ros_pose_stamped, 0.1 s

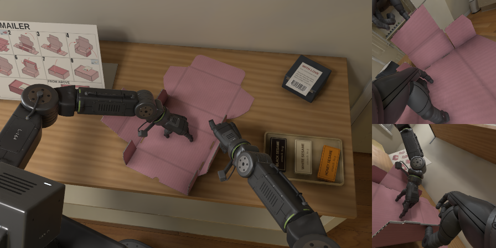R 526 -148 145, 25 33 -91, 55 73 41, 29, tips 14 11 90, 13 68 91, 5 37 63, -8 33 55, -18 32 50. L 531 -10 13, -1 0 -100, -22 97 0, 48, tips 12 2 104, 12 -81 104, 5 -36 62, -8 -33 56, -17 -33 50. Base. Camera 95 -316 1140, 39 24 -89, 42 -91 -6
right_pose: {position: {x: 0.5262, y: -0.1477, z: 0.1453}, orientation: {x: 0.312, y: 0.926, z: 0.200, w: 0.067}}
right_gripper: {position: 0.0286}
right_thumb: {thumb_x: 0.0135, thumb_y: 0.0110, thumb_z: 0.0905}
right_index: {index_x: 0.0131, index_y: 0.0678, index_z: 0.0914}
right_middle: {middle_x: 0.0051, middle_y: 0.0367, middle_z: 0.0628}
right_ring: {ring_x: -0.0085, ring_y: 0.0334, ring_z: 0.0550}
right_little: {little_x: -0.0183, little_y: 0.0324, little_z: 0.0496}
left_pose: {position: {x: 0.5308, y: -0.0099, z: 0.0131}, orientation: {x: 0.112, y: -0.994, z: 0.000, w: 0.003}}
left_gripper: {position: 0.0476}
left_thumb: {thumb_x: 0.0120, thumb_y: 0.0016, thumb_z: 0.1036}
left_index: {index_x: 0.0125, index_y: -0.0808, index_z: 0.1043}
left_middle: {middle_x: 0.0048, middle_y: -0.0364, middle_z: 0.0623}
left_ring: {ring_x: -0.0081, ring_y: -0.0334, ring_z: 0.0559}
left_little: {little_x: -0.0174, little_y: -0.0327, little_z: 0.0505}
base: {forward: 0.0000, left: 0.0000, turn_left: 0.000}

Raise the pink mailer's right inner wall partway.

right_pose: {position: {x: 0.5268, y: -0.1796, z: 0.1486}, orientation: {x: 0.317, y: 0.942, z: 0.106, w: 0.036}}
right_thumb: {thumb_x: 0.0139, thumb_y: 0.0114, thumb_z: 0.0897}
right_index: {index_x: 0.0130, index_y: 0.0677, index_z: 0.0911}
right_middle: {middle_x: 0.0051, middle_y: 0.0359, middle_z: 0.0623}
right_ring: {ring_x: -0.0086, ring_y: 0.0336, ring_z: 0.0553}
right_little: {little_x: -0.0182, little_y: 0.0328, little_z: 0.0505}
left_pose: {position: {x: 0.5311, y: -0.0084, z: 0.0054}, orientation: {x: 0.113, y: -0.994, z: -0.003, w: 0.003}}
left_thumb: {thumb_x: 0.0110, thumb_y: 0.0007, thumb_z: 0.1037}
left_index: {index_x: 0.0118, index_y: -0.0820, index_z: 0.1049}
left_middle: {middle_x: 0.0048, middle_y: -0.0364, middle_z: 0.0622}
left_little: {little_x: -0.0172, little_y: -0.0327, little_z: 0.0505}
base: {forward: 0.0001, left: 0.0001, turn_left: 0.000}
